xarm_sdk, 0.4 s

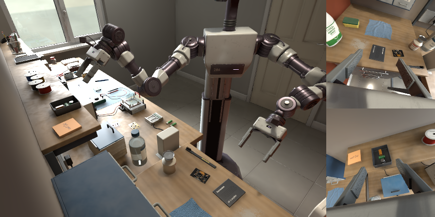R 491 -660 469, 55 -55 -63, -70 -71 0, 80. L 614 35 201, 55 -61 -57, -74 -67 0, 94. Camera 1197 -234 775, -84 -11 -54, -10 99 -5
right.set_servo_cartesian([491.3, -660.1, 469.4, -179.8, -50.9, -44.9])
right.set_gripper_position(651)
left.set_servo_cartesian([614.1, 34.7, 201.2, 180.0, -55.1, -47.9])
left.set_gripper_position(768)

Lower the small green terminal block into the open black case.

finish()
